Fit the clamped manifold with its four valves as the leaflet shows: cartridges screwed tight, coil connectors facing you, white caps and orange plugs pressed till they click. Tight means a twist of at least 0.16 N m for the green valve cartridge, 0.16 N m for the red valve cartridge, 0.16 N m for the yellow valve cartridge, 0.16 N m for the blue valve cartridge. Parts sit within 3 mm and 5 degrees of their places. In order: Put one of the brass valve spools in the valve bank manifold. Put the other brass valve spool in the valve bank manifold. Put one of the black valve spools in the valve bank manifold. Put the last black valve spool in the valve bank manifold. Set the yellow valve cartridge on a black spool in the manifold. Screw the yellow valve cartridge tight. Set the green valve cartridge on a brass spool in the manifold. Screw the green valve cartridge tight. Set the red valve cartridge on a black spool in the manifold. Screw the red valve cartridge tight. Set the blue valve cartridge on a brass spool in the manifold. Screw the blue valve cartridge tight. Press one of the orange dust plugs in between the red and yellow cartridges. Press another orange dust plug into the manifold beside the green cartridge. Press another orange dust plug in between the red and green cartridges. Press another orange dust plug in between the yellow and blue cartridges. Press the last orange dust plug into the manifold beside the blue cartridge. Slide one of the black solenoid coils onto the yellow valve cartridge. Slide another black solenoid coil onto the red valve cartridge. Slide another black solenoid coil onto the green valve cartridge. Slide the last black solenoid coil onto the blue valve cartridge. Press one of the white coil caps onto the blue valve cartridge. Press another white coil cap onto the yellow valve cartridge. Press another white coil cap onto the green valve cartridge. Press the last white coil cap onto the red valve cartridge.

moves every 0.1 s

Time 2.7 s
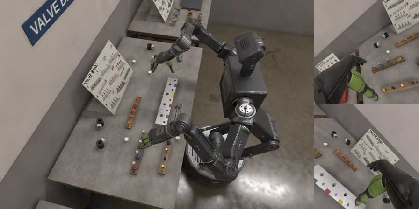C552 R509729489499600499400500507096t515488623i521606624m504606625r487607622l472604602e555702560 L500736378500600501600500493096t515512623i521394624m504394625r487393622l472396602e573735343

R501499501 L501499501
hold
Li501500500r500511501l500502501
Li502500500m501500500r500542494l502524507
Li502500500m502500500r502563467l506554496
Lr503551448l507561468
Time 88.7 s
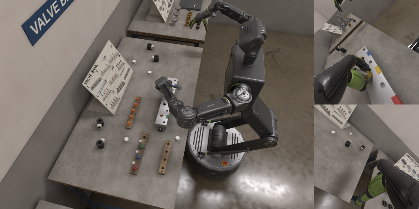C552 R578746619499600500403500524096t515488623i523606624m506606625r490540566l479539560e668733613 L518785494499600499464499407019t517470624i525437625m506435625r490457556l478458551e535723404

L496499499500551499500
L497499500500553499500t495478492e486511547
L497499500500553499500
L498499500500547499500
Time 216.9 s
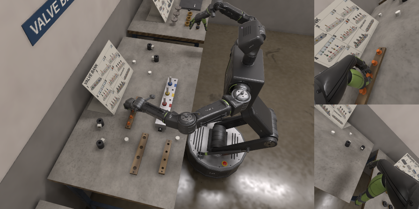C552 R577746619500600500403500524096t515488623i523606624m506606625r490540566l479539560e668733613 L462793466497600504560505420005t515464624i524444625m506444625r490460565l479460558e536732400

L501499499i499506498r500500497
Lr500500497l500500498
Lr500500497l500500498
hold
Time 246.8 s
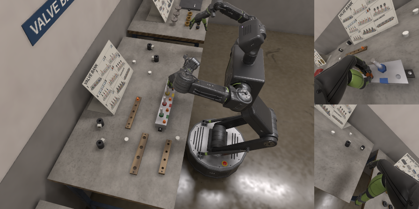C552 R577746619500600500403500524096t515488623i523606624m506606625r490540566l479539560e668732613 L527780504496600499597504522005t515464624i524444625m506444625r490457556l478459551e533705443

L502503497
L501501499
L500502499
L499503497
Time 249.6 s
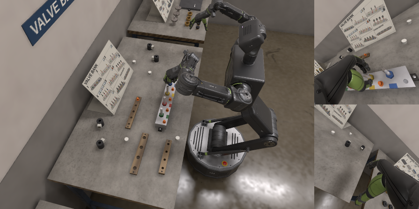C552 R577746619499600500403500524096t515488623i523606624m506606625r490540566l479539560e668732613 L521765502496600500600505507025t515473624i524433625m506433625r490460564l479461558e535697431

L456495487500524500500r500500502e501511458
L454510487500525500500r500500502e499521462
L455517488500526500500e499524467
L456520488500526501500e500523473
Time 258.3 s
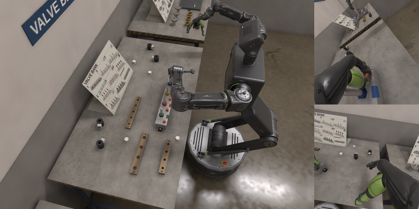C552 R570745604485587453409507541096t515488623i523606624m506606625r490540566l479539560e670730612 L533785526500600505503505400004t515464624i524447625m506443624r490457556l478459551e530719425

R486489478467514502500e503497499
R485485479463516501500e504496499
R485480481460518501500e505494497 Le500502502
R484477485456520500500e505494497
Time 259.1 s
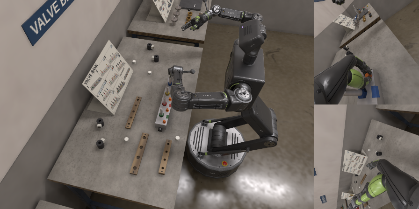C552 R555719594440481422436570532096t515488623i523606624m506606625r490540566l479539560e674726610 L533785526500600505503505400004t515464624i524447625m506443624r490457556l478459551e530719426

R491466517450519502500e510496494
R495469523450519502500e509499494
R498473528451519503500e511499493
R502479531452518503500e510500493
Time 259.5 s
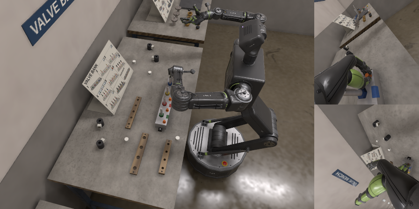C552 R553705607426437475437577492096t515488623i523606624m506606625r490540566l479539560e678724607 L533785526500600505503505400004t515464624i524447625m506443624r490457556l478459551e530719426

R506489532453517502500e512501492
R508498531454516501500
R508507528455514499500
R508514522455512498500
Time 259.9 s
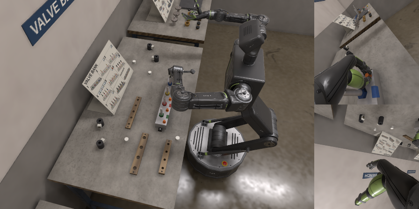C552 R557707623428441536431559458096t515488623i523606624m506606625r490540566l479539560e682725604 L533785526499600505503505400004t515464624i524447625m506443624r490457556l478459551e530719426

R506520515456509498500
R503524509457506498500e502509499
R500526505456503498500e499511501
R497525500456502498500e497510503
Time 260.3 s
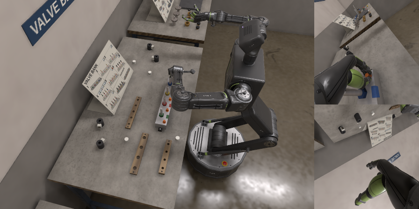C552 R559719628430481569428525435096t515488623i523606624m506606625r490540566l479539560e683729603 L533785526499600505503505400004t515464624i524447625m506443624r490457556l478459551e530719426

R496524498454502497500e493508505
R495525497451504495500e490506507
R497527496448507492500e488505508
R501525497450510490500e488503508
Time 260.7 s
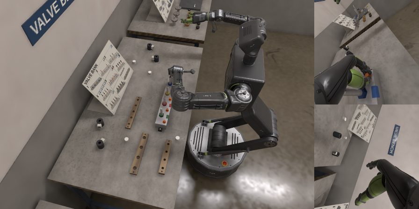C552 R558733626438541567423482439096t515488623i523606624m506606625r490540566l479539560e680732606 L533785526499600505503505400004t515464624i524447625m506443624r490457556l478459551e530719426

R506522497456513488500e488501507
R510518497463514487500
R512513498468515487500
R513511497472516487500
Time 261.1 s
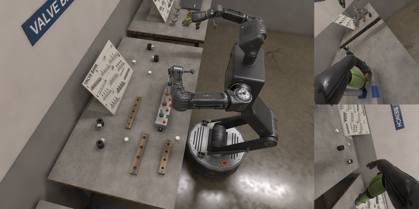C552 R564742624462581544408473471096t515488623i523606624m506606625r490540566l479539560e676731609 L533785526499600505503505400004t515464624i524447625m506443624r490457556l478459551e530719426

R513507496475516488500
R513505496478515490500e492500504
R513504496481514490500e494502504
R513502496484513491500e495500503
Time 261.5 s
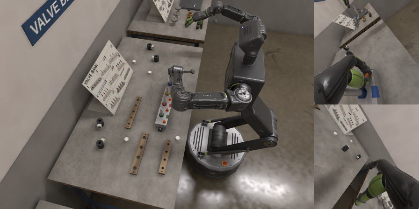C552 R571745622483596521401483500096t515488623i523606624m506606625r490540566l479539560e672731611 L533785526499600505503505400004t515464624i524447625m506443624r490457556l478459551e530719426

R511501496486512492500e494499503
R510500496488511492500
R509499496490509493500
R507499496492508495500
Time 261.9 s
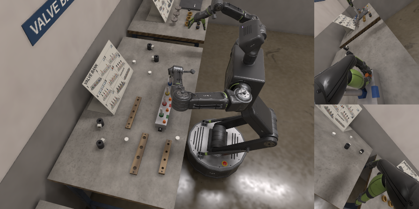C552 R576746620496600506402495518096t515488623i523606624m506606625r490540566l479539560e670730612 L533785526500600505503505400004t515464624i524447625m506443624r490457556l478459551e530719426

R505499497494506496500
R504499497495505497500
R502499498497503498500
hold
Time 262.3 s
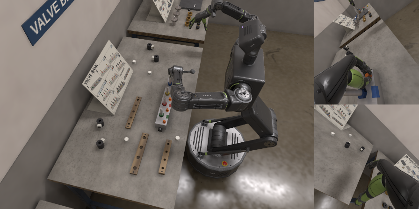C552 R578746619500600500403500524096t515488623i523606624m506606625r490540566l479539560e670730612 L533785526499600505503505400004t515464624i524447625m506443624r490457556l478459551e530719426

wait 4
R499499499 Lt500484494m499508497
hold
hold
R497504507500505500500t500506501i500490501m500493500 L499505499t500489497i499502499m500506498
R493510516500511500500t500512501i500485501m500488500 L499504499t500497499i500501499m500502499
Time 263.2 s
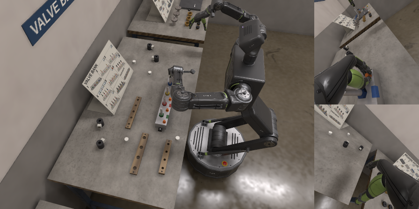C552 R577747621500600500404500529094t515491624i523599625m506602625r490540566l479539560e669730612 L533785525500600505503505400004t514464624i524447625m505443624r490457556l478459551e530719426

R490517525500519499500t500513501i501487500m500488500 Lt500502500i500499500m500499500
R488522531500527500500t500513500i501489500m500488500 Lt500503500i500497500m500497500
R487522532500531500500t500511500i500495500m500489500 Lt500505500i501493501m500494501
R488521531501533500500t500506500i500495500m500495500 L500501498t500519500i501479500m501483501r500501502l501502503
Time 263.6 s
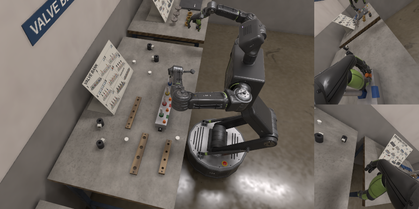C552 R572756635500600499424501565064t515507624i524586625m506587625r490540566l479539560e665728614 L533785526500600505503505400011t515467623i524442625m505440624r490457556l478459551e530719426

R489521530501533500500t500501500i500499500m500499500 L500491498t500523500i499481500m501479501r500502506l500502505
R489520530501534500500t500507500i500496500m500497500r500500499l500500499 L500477498t501524500i499485500m501484501r500502504l500501504
R489519530501534500500t500501500i500499500m500499500r500500499 L501458498500498500500t501507500m500495500r500502506l500500502
R490520529501534500500t500508500i500495500m500496500r500500499 L501446494500495500500t500497501r500501505l500500502e508468493
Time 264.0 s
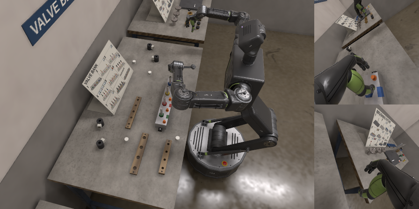C552 R567766649501600500464501593058t515511624i524583625m506585625r490540566l478539559e654728618 L533773525500600505506505400051t515489624i524424625m506422625r490460562l478460555e530714424

R490520530500534500500t500498500i500501500m500499500r500500501 L500452476500491500500t500493501m500502500e512469477
R489521531500534500500r500500501l500500501 L498465457499488500500
R489521530501531500500 L495479443499486500500r500500501l501500502
R490520528501527500500e460504501 L494487438499485500500t500499500
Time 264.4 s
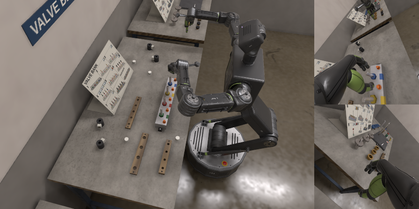C552 R562775662500600499511501599059t515510624i524584625m506584625r490540566l478539560e637730620 L531760506499600504524504403045t515483624i524423625m506423625r490460566l479461558e537705408

R493515522501520500500e467502500 L495491437499484500500
R495509516501512500500 L496491437499483500500l500500501
R498504508501506500500 L496492436499482499500
L496491436499481499500e540511452
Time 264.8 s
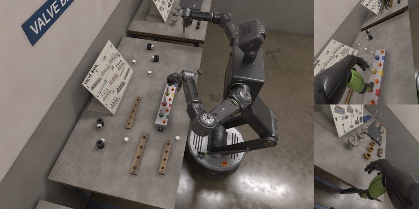C552 R560779668500600500528500596059t515510624i524584625m506584625r490540566l478539560e627731620 L529756479499600503549503413045t515483624i524423625m506424625r490460566l479461559e551707383

L496491437499481500500l500500501e542514457
L495491437499481500500e543520462
L494492436499481499500
L495492436499481499500
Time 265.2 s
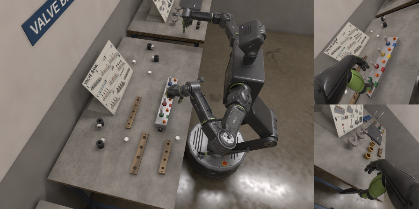C552 R560779668500600500527500596059t515510624i524584625m506584625r490540566l478539560e626731620 L526752452498600503571503430044t515483624i524423625m506424625r490460566l478461560e570716366

L495492437498481499500
L495491436498481499500
L495491436499482499500
L495492436499483499500
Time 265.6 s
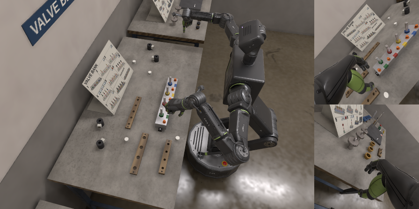C552 R560779668500600500527500596059t515510624i524584625m506584625r490540566l478539560e626731620 L524748426499600501588502452044t515483624i524423625m506424625r490460566l478461560e587729358

L495492435499484499500
L496491436499485499500e522520497
L496492439499487499500e516517499
L495495445499489499500e511513500
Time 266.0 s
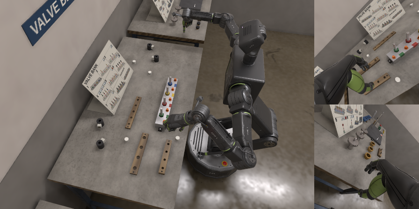C552 R560779668500600500527500596059t515510624i524584625m506584625r490540566l478539560e626731620 L522745399499600501596501471044t515483624i524423625m506424625r490460566l478461560e597737356

L496501461499493499500
L498506477499496499500
L499505489499498500500
hold
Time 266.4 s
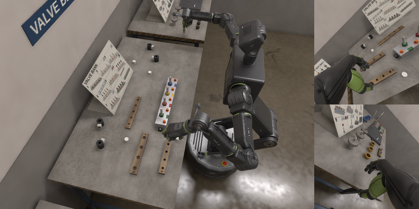C552 R560779668500600500527500596059t515510624i524584625m506584625r490540566l478539560e626731620 L521747391500600501597500476044t515483624i524423625m506424625r490460566l478461560e600740356

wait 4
R501499500 L500500500
hold
hold
hold
B501502500
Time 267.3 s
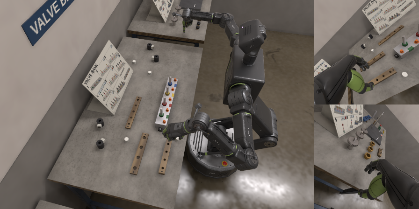C552 R560779668500600500527500596059t515510624i524584625m506584625r490540566l478539560e627731620 L521747391500600500597500476044t515483624i524423625m506424625r490460566l478461560e600740356

B504508500
B508517500
B512527500
B516535500
